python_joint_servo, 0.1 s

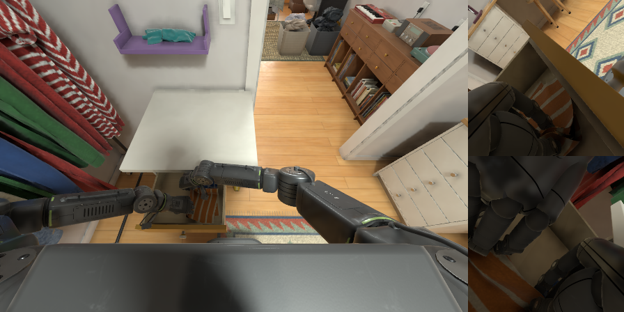R joints 45 -2 -90 71 49 -40 -16, 378 196 745, 12 0 -99, 0 100 0, 0, tips 13 33 104, 18 45 105, 2 40 106, -10 38 102, -24 40 92. L joints 42 68 -99 115 76 -21 -54, 278 196 744, 9 0 -100, 1 100 0, 0, tips 13 -36 104, 18 -50 105, 1 -43 107, -11 -39 102, -24 -40 92. Torso joints 754. Base. Head 0 57. Camera 123 3 1415, 54 0 -84, 0 -100 0
right.servo_j([0.788, -0.030, -1.572, 1.240, 0.859, -0.705, -0.281])
right.gripper.move(0.000)
right.move_thumb(0.013, 0.033, 0.104)
right.move_index(0.018, 0.045, 0.105)
right.move_middle(0.002, 0.040, 0.106)
right.move_ring(-0.010, 0.038, 0.102)
right.move_little(-0.024, 0.040, 0.092)
left.servo_j([0.732, 1.189, -1.725, 2.015, 1.318, -0.366, -0.946])
left.gripper.move(0.000)
left.move_thumb(0.013, -0.036, 0.104)
left.move_index(0.018, -0.050, 0.105)
left.move_middle(0.001, -0.043, 0.107)
left.move_ring(-0.011, -0.039, 0.102)
left.move_little(-0.024, -0.040, 0.092)
torso.move(0.754)
base.move(0.000, 0.000, 0.000)
head.move(0.001, 1.000)

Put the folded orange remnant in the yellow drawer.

right.servo_j([0.778, -0.082, -1.576, 1.160, 0.869, -0.681, -0.307])
right.move_thumb(0.014, 0.045, 0.100)
right.move_index(0.018, 0.041, 0.103)
right.move_middle(0.004, 0.035, 0.103)
left.servo_j([0.731, 1.199, -1.739, 1.979, 1.423, -0.347, -1.067])
left.move_thumb(0.014, -0.048, 0.100)
left.move_index(0.017, -0.045, 0.103)
left.move_middle(0.003, -0.035, 0.104)
left.move_little(-0.023, -0.040, 0.092)
